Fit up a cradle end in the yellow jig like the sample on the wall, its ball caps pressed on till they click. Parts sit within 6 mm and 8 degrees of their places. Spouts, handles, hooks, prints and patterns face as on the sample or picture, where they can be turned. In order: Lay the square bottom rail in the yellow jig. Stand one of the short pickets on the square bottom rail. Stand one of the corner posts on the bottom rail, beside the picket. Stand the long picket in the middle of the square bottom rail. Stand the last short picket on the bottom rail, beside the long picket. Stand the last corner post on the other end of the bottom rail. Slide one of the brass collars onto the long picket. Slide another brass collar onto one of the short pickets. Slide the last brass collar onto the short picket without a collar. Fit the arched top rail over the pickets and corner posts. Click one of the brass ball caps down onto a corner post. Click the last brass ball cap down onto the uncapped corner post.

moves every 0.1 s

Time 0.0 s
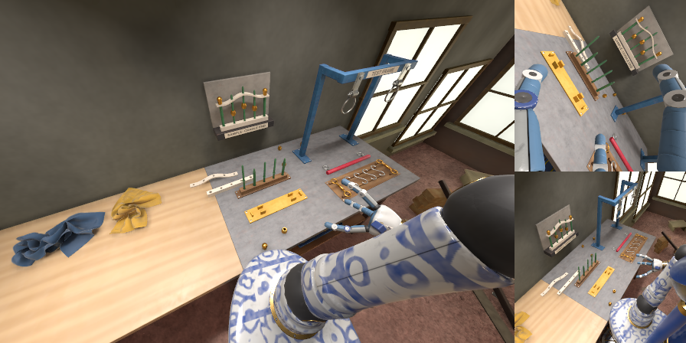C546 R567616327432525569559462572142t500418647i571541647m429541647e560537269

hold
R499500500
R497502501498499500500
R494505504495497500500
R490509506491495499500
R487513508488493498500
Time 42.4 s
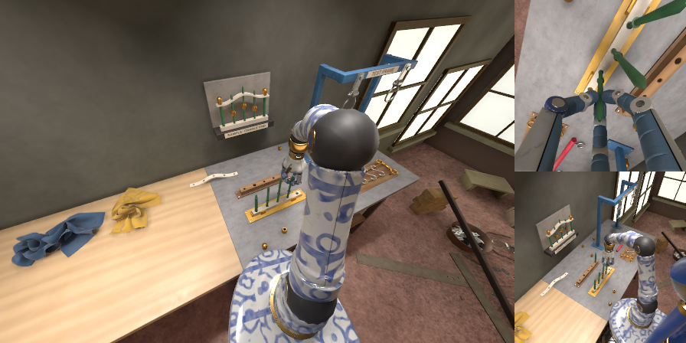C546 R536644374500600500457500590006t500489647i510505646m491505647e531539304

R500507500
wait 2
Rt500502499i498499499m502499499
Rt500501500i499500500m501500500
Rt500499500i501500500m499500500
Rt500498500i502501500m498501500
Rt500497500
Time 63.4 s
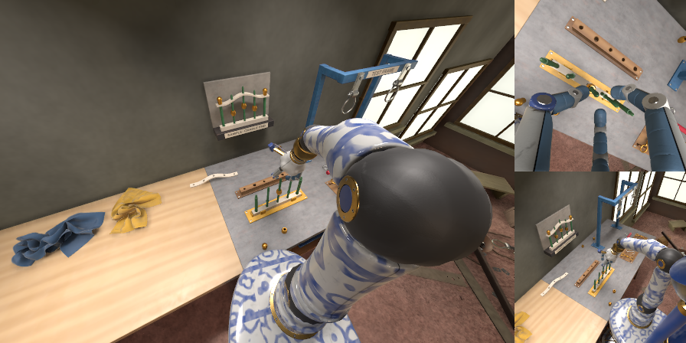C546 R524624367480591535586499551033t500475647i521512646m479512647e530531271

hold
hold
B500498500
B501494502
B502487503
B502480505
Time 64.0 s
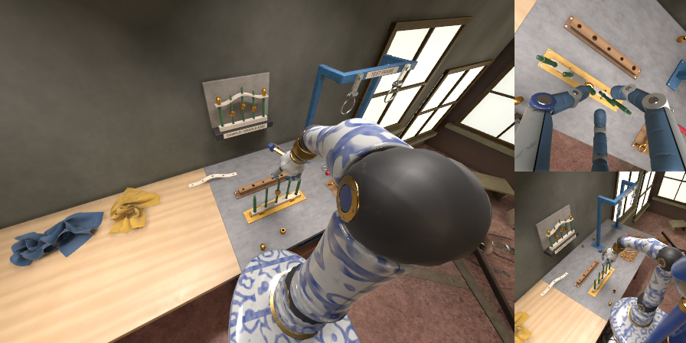C546 R524624367480591535586499551034t500475647i521512646m478512647e529531271

B503472507
B504466509
B505460510
B505455511
B506449513
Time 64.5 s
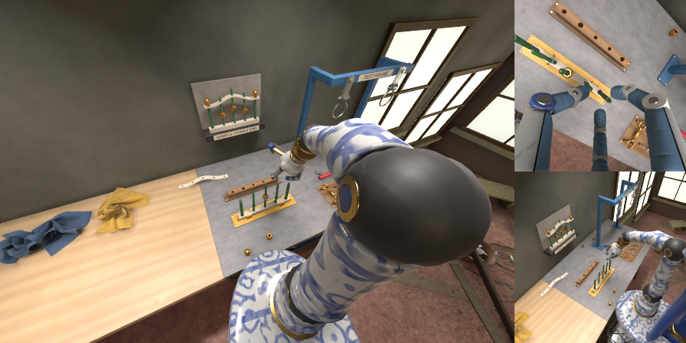C546 R524624367480591535586499551034t500475647i521512646m478512647e527531271

B507445514
B508441515
B508438515
B508436516
B508436516
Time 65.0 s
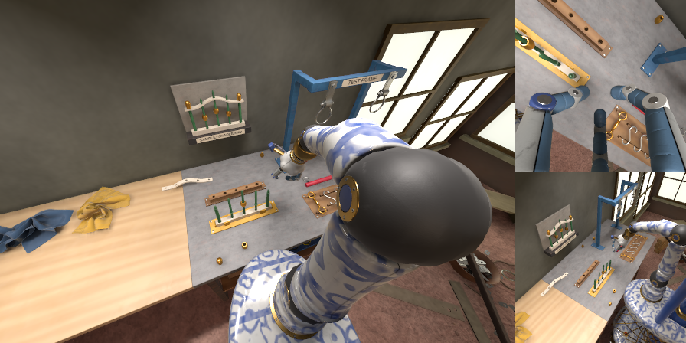C546 R524624367480591535586499551034t500475647i521512646m478512647e527531270

B508435517
B508435516
B508436516
B508439515
B507442514
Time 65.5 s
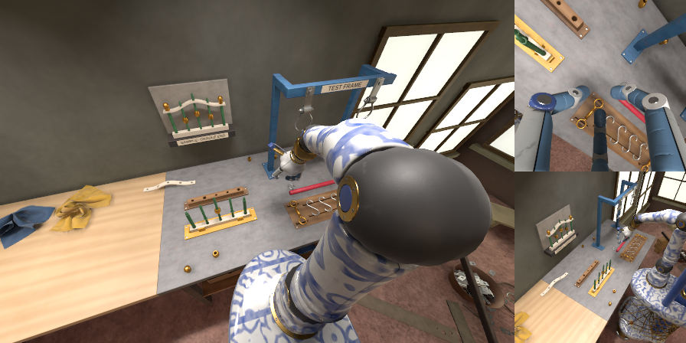C546 R524624367480591535586499551034t500475647i521512646m478512647e527531270

B507445514
B506449513
B505455511
B505460510
B504465509
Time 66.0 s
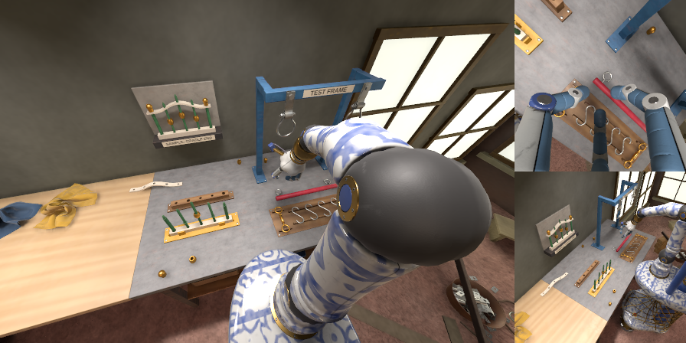C546 R524624367480591535586499551034t500475647i521512646m478512647e528531271

B503472507
B502480505
B502487503
B501493502
hold
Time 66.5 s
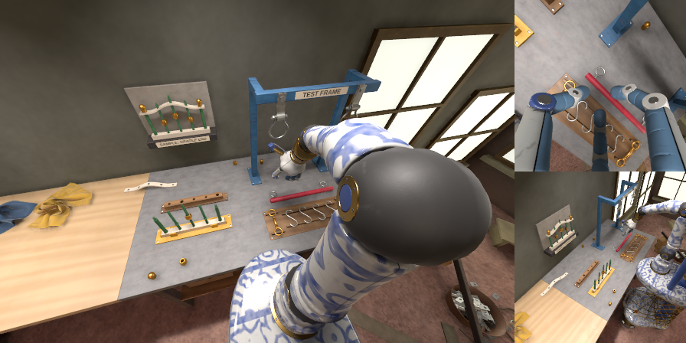C546 R524624367480591535586500551034t500475647i521512646m478512647e529531271

hold
hold
hold
R496494503t500499500i502501500m499501500
R490491507500501500500t500497500i503502500m497502500
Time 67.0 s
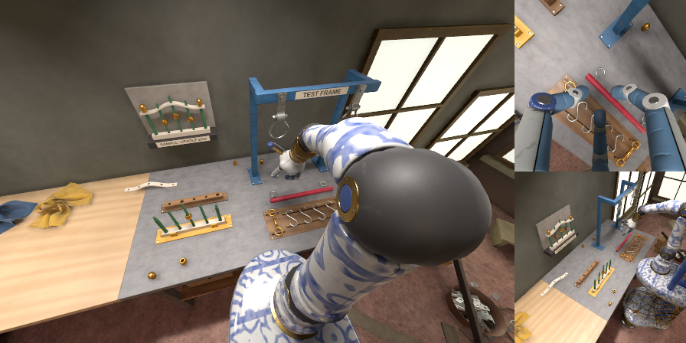C546 R523622368480591535586499551035t500474647i522513646m478512647e530531271

R478499511
R468512514500502500500
R462524517500502500500
R462531519500503500500
R463533522501503500500
